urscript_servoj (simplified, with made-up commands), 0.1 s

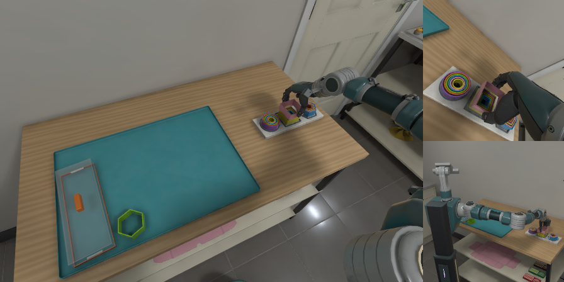R joints 99 106 -111 82 87 -40 2, 366 -676 898, 0 -1 -100, 91 -42 1, 65, tips 15 7 125, 24 86 125, 7 86 126, -10 43 56, -22 41 51. Torso joints 685. Base. Camera 231 10 1493, 36 -47 -80, -77 -64 3
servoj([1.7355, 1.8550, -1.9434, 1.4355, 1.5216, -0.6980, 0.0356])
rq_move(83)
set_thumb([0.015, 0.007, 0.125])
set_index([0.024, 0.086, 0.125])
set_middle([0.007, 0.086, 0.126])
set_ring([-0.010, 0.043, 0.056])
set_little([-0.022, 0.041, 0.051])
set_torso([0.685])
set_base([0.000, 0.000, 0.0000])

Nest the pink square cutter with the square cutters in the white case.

servoj([1.7349, 1.8533, -1.9463, 1.4335, 1.5232, -0.6947, 0.0351])
rq_move(122)
set_thumb([0.016, 0.019, 0.124])
set_index([0.023, 0.080, 0.125])
set_middle([0.007, 0.080, 0.125])
set_ring([-0.010, 0.044, 0.055])
set_little([-0.021, 0.041, 0.051])
set_base([0.000, 0.000, -0.0001])
